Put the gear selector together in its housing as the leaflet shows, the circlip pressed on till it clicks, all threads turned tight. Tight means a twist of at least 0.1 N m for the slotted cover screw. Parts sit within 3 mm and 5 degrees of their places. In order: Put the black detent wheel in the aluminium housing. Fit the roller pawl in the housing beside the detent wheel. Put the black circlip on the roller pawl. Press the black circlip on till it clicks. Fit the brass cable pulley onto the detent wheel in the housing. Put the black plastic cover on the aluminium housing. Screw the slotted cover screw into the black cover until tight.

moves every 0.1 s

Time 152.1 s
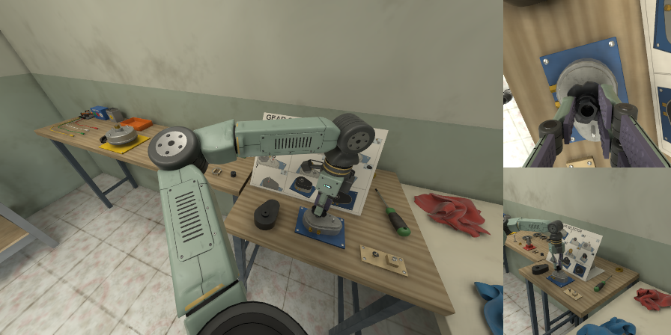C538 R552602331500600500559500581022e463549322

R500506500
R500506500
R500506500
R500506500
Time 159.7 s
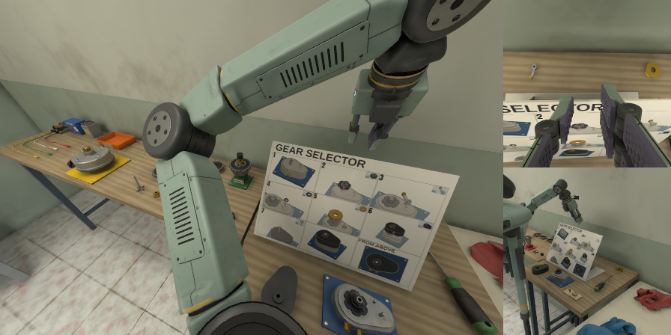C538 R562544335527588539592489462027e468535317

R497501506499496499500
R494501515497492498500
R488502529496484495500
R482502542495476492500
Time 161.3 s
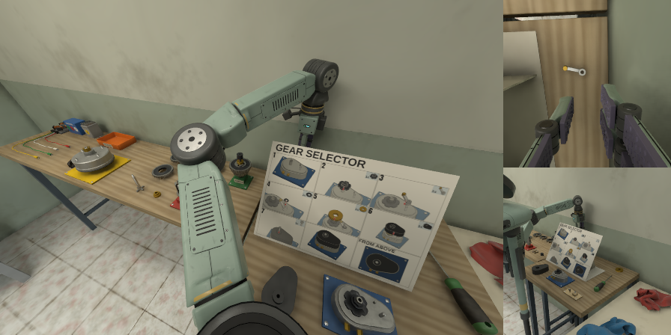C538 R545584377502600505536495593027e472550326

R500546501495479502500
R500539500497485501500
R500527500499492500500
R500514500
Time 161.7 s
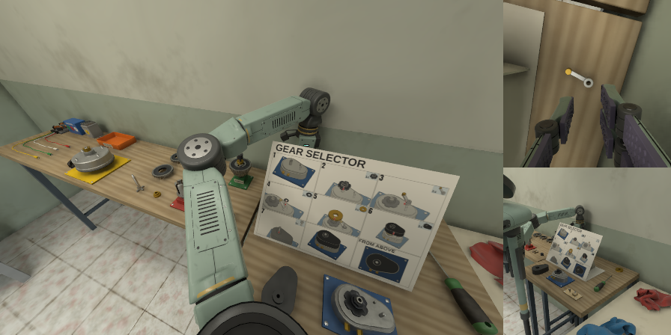C538 R545600378500600500513500599027e472556328

R500506500
hold
hold
hold
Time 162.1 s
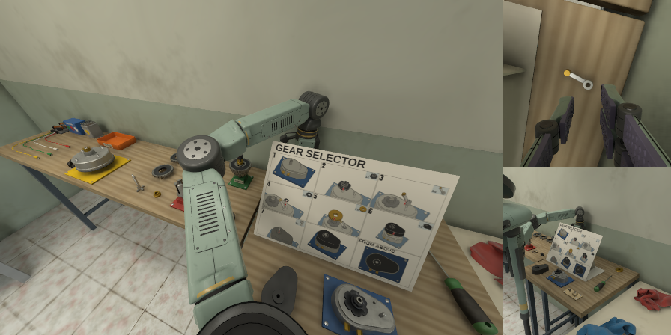C538 R545602378500600500513500599027e471557328

Re500494498
Re500481494
Re502470491
Re504466489
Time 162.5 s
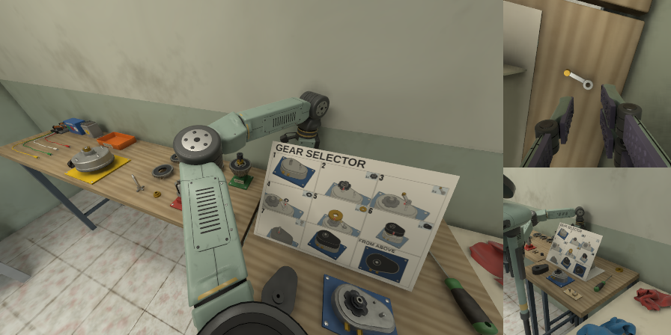C538 R545602378500600500513500599027e472550326

Re506467488
Re508468487
Re510469487
Re510474489
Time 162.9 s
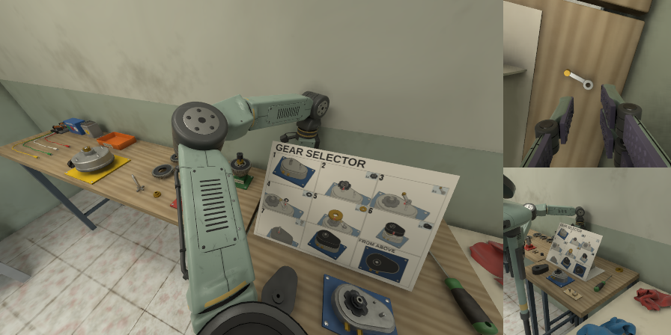C538 R545602378500600500513500599027e475537321

hold
hold
hold
hold
hold
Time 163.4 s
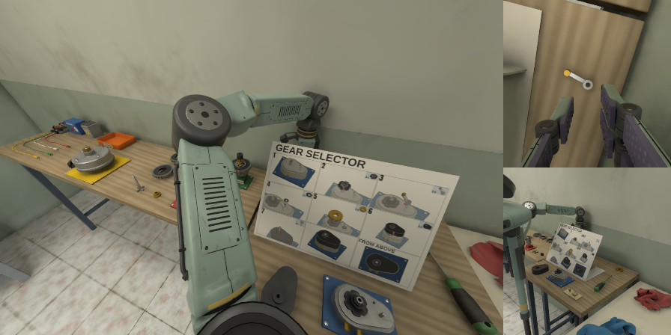C538 R545602378500600500513500599027e476533319

R500504500
R500509500
R499518500500499500500
R499526500
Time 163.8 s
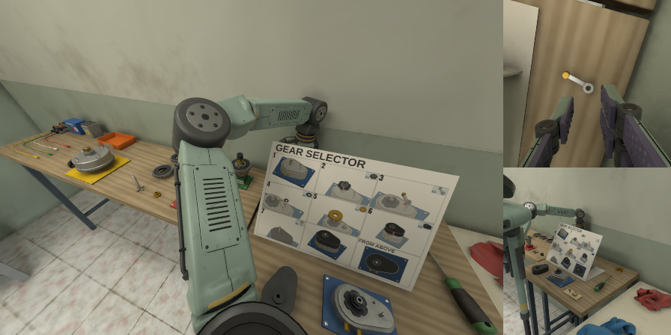C538 R545607378500600500512500599027e476535320

R499526500500499500500
R501519500500499500500
R500510500
hold
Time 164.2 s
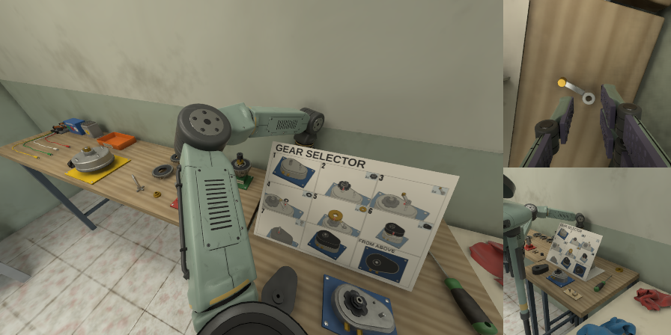C538 R545614378500600500511500599027e476538322

hold
hold
hold
Re505491496
Re510484493
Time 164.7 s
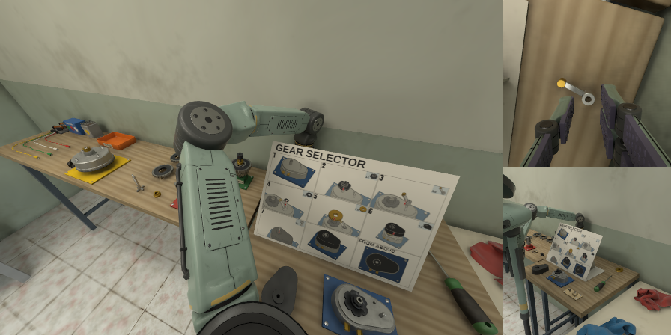C538 R545614378500600500512500599027e476536321

Re510484493
hold
hold
hold
R500502500
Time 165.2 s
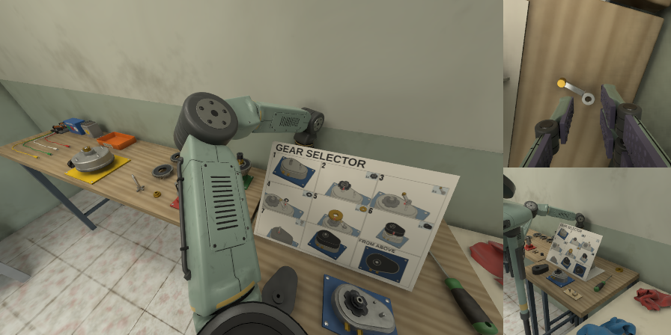C538 R545614378500600500512500599027e479532320

R500504500500499500500
R500507500
R500509500
R500510500
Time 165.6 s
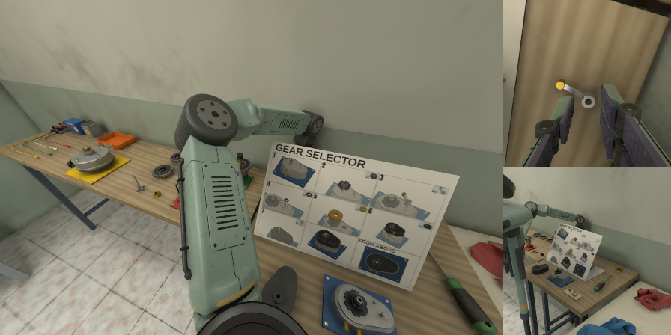C538 R545617378500600500511500599027e479533320

R500508500
R500506500500500500479
hold
hold
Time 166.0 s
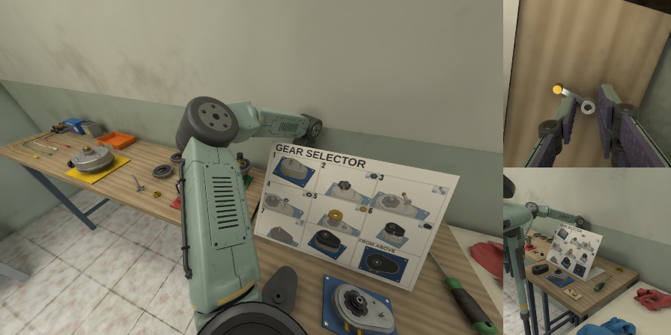C538 R545619378500600500511500599019e479534321

hold
hold
hold
hold
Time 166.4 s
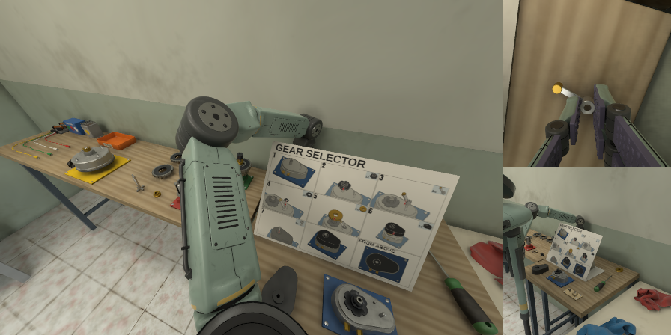C538 R545619378500600500511500599013e479534321

hold
hold
hold
R500495500
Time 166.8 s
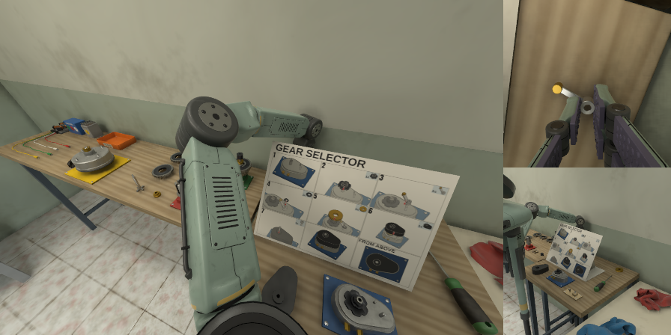C538 R545619378500600500511500599013e479534321

R500488500e496501499
R500477500501500500500e491504500
R500467500e488506500
R500452501501500499500e488508501
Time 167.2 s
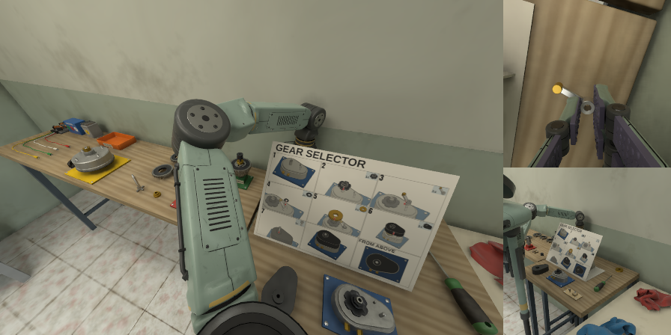C538 R545608378500600501511499599013e476535321

R500443500e490513504
R500438500502504500500e494515506
R500438499504509500500e499510505
R499441498508516499500e495501499
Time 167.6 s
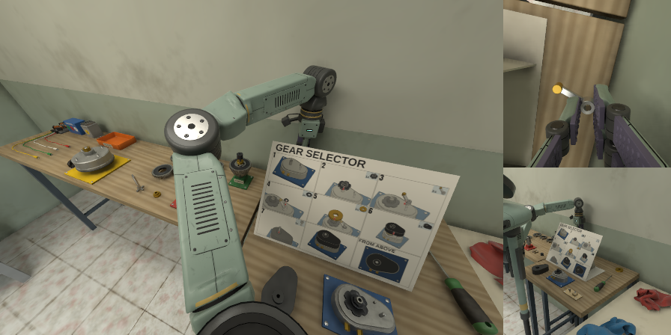C538 R545582378502600506520494598013e472540322

R498446496513522498500e488493492
R498449494519529499500e481496490
R498449492524533501500e476497487
R497449489526535503500e474494484
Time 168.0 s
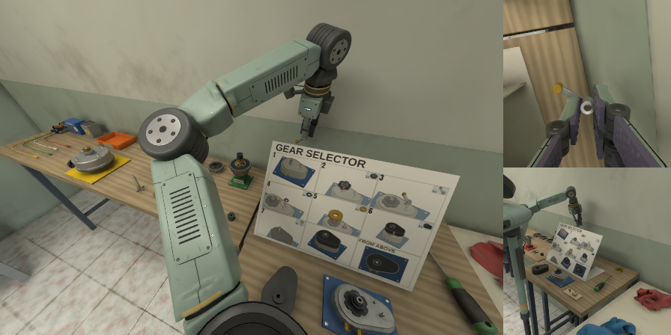C538 R544560375510594532557468575013e465538318

R496453484524535506500e478501489
R493463474518535511500e481505492
R490477464512534514500e482503491
R487488452507535517500e480497485
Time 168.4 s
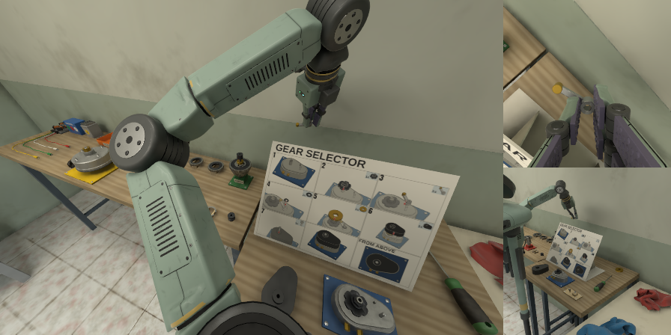C538 R540546362517586548590467528013e456539313

R483496442503537520500e480496483
R482505438500539522500e483502488
R484513441499539521500e485507493
R486521449500536519500e482505488
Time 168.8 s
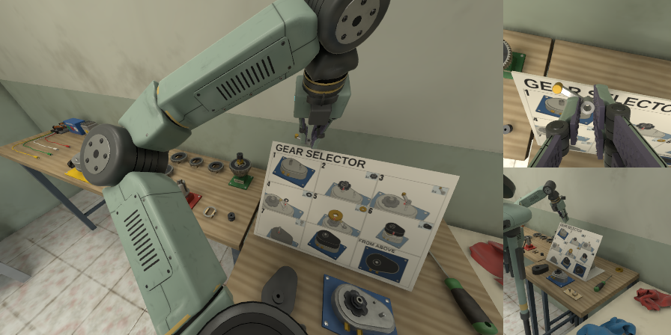C538 R534548338516589542596495474013e447540307

R488524460501530515500e483507489
R492523471501524511500e487511494
R495518483501516507500e490507495
R498511491500508504500e494501495
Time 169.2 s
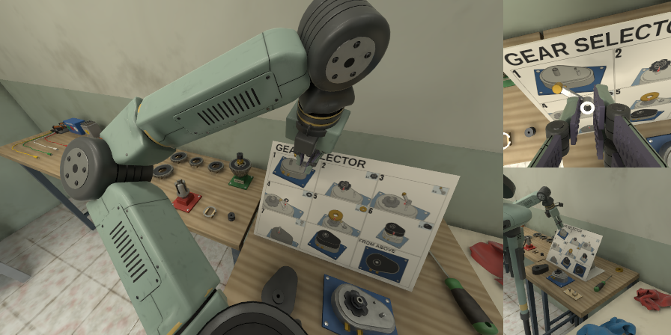C538 R530557327515590540584510446013e441543303

hold
hold
hold
B497499500
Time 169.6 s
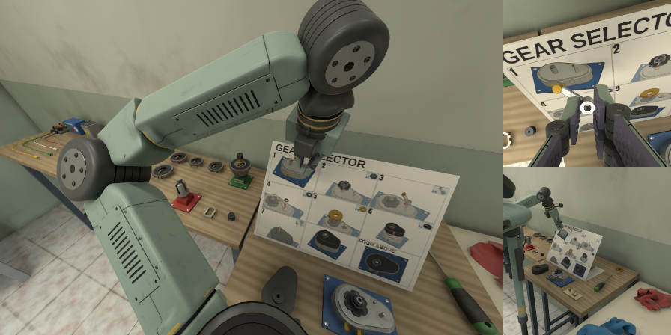C538 R530557327515591540584510446013e441542303

B490497500
B480494500
B469490500
B459486500
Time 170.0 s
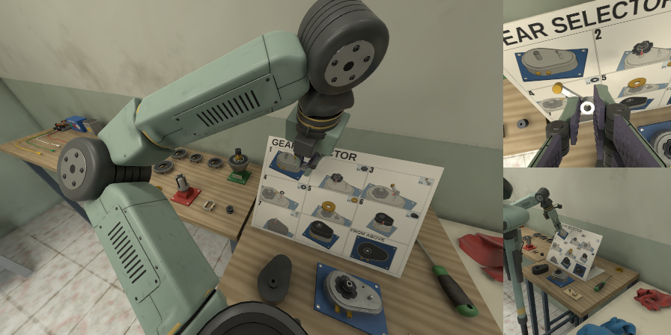C538 R530557327515591539584510446013e440542305

B451484500
B444482501
B440481501
B437479501
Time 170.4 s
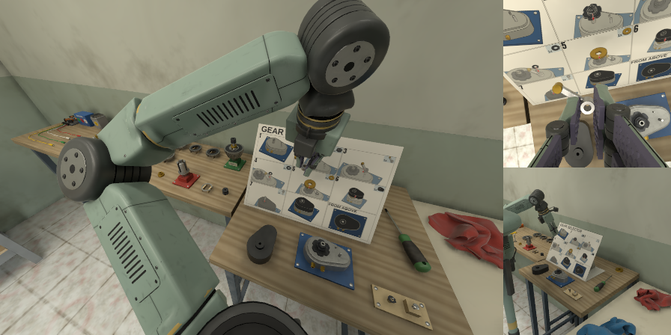C538 R530557327515591540584510446013e440542306

B435478500
B434478500
B437480500
B441481500
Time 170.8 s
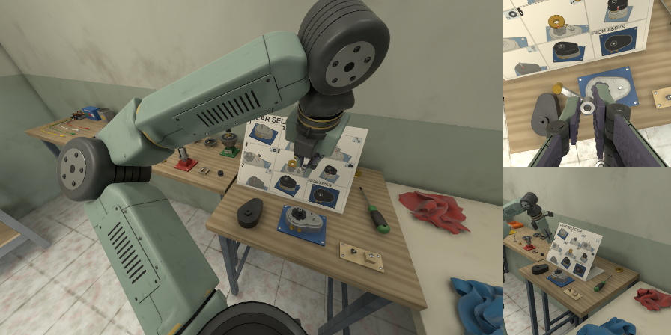C538 R530557327515591540584510446013e440543306

B447483500
B452484501
B461487501
B470490500
